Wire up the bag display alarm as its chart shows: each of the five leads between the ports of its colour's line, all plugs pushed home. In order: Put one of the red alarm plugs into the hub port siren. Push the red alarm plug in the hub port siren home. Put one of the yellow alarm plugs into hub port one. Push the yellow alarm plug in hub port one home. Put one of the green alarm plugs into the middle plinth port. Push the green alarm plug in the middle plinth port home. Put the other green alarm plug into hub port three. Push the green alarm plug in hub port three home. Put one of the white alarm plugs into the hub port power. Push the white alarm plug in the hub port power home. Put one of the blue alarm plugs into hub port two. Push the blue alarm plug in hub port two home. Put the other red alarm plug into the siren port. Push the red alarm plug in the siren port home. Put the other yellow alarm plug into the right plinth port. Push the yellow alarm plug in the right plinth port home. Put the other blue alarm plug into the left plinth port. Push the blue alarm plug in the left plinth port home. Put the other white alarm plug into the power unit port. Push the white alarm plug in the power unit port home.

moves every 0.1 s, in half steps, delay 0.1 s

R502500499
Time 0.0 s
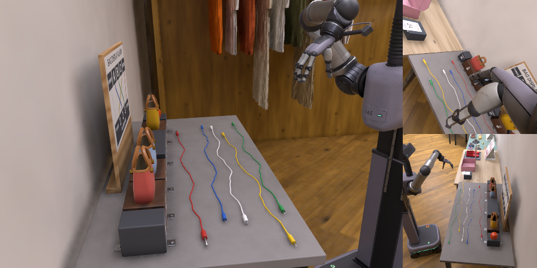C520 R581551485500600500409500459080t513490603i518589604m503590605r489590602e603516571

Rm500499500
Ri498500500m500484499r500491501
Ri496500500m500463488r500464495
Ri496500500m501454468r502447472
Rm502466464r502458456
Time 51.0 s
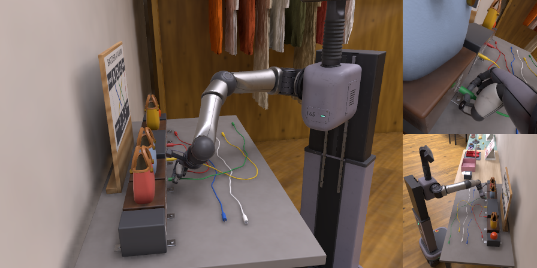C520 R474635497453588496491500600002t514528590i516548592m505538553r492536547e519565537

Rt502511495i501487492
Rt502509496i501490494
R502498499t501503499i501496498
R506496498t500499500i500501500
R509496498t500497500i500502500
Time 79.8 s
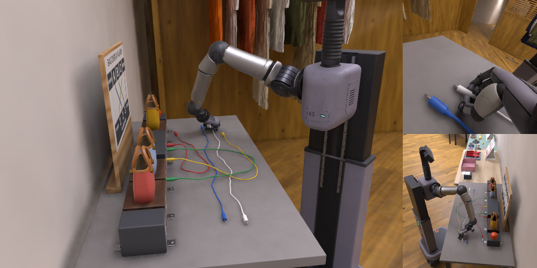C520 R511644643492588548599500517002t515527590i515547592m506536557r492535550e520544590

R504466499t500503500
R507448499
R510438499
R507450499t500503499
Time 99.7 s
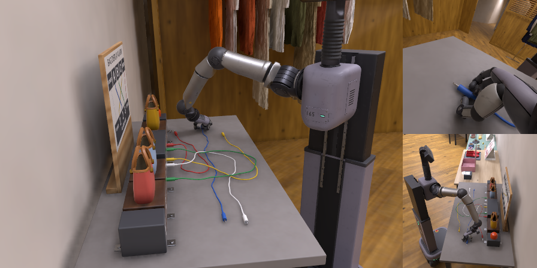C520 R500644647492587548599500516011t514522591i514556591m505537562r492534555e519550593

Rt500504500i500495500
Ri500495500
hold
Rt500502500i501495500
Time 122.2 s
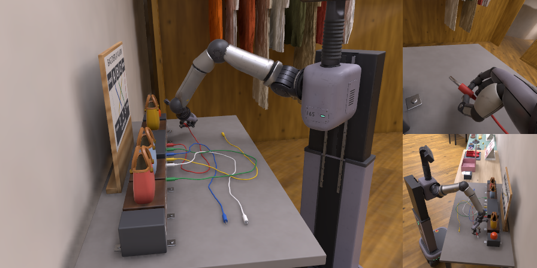C520 R480635629471586542583500556005t514526590i515550591m505537557r492535551e519542578

hold
R496496514500496500500t501505498i501495498m500500499
R491494529500490500500i501494498m500500498r500501498
R491494532500472500500t501506498m500500498
R494494526499454498500m500500498r500501498
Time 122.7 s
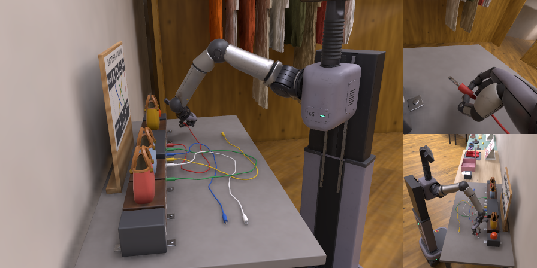C520 R479634632470586541581500558004t515526590i515549591m506537556r492535549e519541579

R497496515499440498500m500501498r500501498
R499496511497434497500e509476468
R501498510497432497500
R499498511499432496500
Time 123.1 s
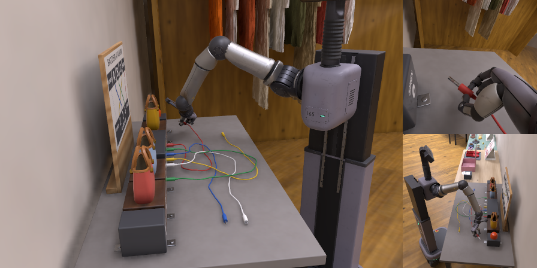C520 R478634634460587530560500580004t515527590i515549592m505538554r492537547e520538575

R499498508499440496500
R500498506500448497500e483532422
R504498505498458494500
R507500505498458494500
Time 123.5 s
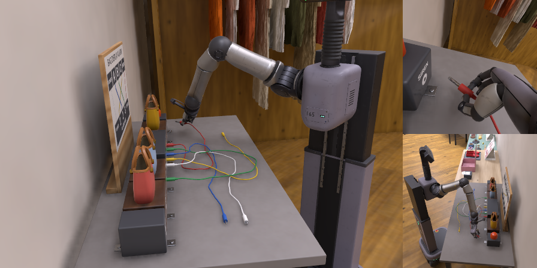C520 R477634636454587516531499595004t515527590i515549592m505538553r492537547e519541565

R505500506498452494500
R499502508497440497500e553442655
R495502510499432498500
R487504509500438497500
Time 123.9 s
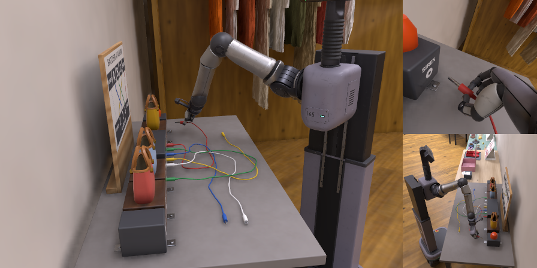C520 R478634637455589503506500600004t515527590i515549592m505538553r492537547e525533584

R478510517500456497500m500500499e525508581
R471512522e503522543
R477508520500490500500e494522518
Re497512508
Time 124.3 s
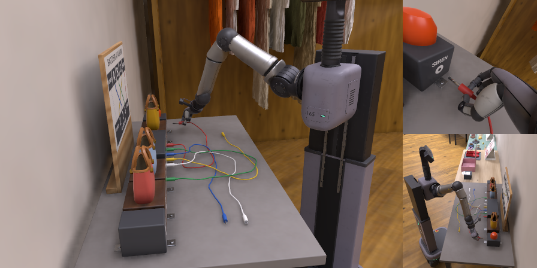C520 R474635640456590492483500598004t515527590i515549592m506538553r492537547e528534594

hold
hold
hold
hold
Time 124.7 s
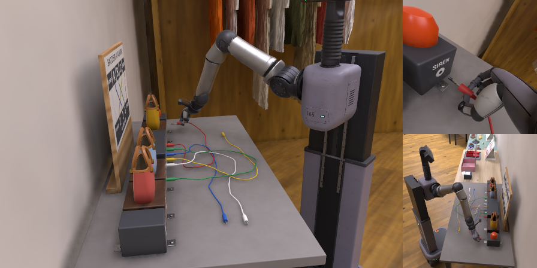C520 R473636641456589492482500598004t515527590i515549592m506538553r492537547e528535594

hold
R489500499500492506500
R479502500501484510500e509512535
R473502499501484510500e504516529
R475500498e495514510
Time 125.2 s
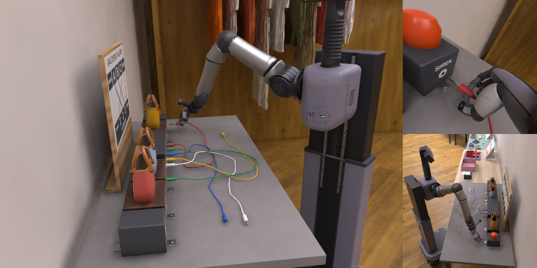C520 R471636641454588489476499597004t515527590i515549592m506538553r492537547e529536598

R475500495e489512494
R476498494e485512486
R476498494e484512485
R478500496e485512486
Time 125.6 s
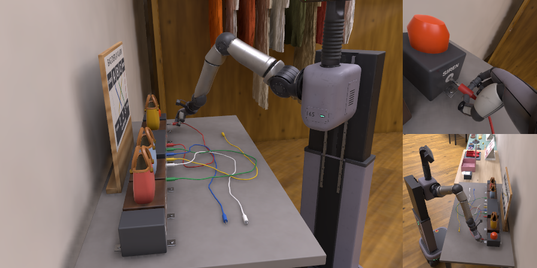C520 R467636640453587489475499597004t515527590i515549592m506538553r492537547e527537596

R478500496e488512489
R478500496e489512491
Rt501506497i502493496e492510494
Rt501508497i502492496
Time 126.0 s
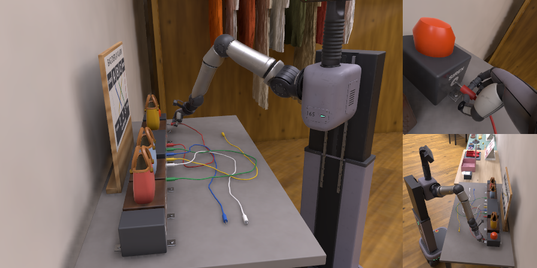C520 R464636640453587489475499597004t515527590i515549592m506538553r492537547e525539595

Rt501509496i502491495
Rt501510496i501490495
Rt501511495i501489493
R496498495500498500500i501488493
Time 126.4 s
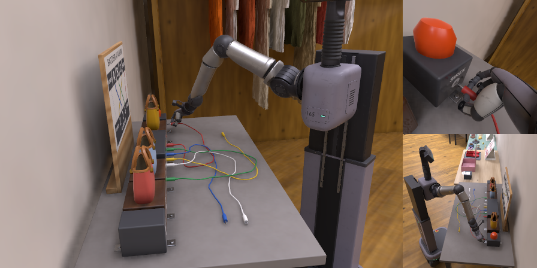C520 R463636640453587489475499597003t515527590i517549591m506538553r492537547e525539595

Rt501511495
Ri502489494
hold
Rt501509496i501491495
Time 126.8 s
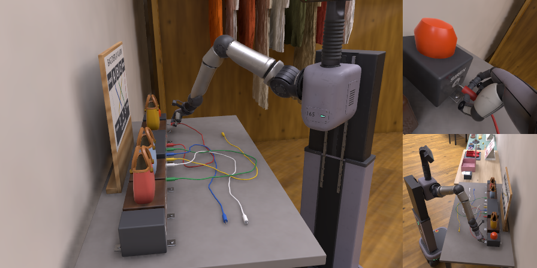C520 R463637640453587488475499597003t516527590i520549592m506538553r492537547e525539595

R496496493t500503499i497496497
R500498494t499499500i496500499
R506498498t500498500i499502499
R516498500t500497500i499503500
